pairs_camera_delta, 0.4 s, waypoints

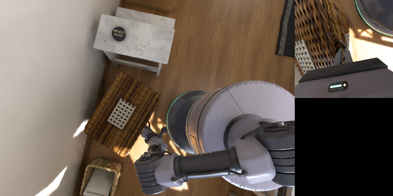R 1 185 1120, -18 -20 96, 82 51 26, 9. Camera 1441, -1 -7 -100

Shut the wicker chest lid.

position x=+1 y=+2 z=+14 rotation rx=-0.4 ry=+0.7 rz=+0.0 grip=-9
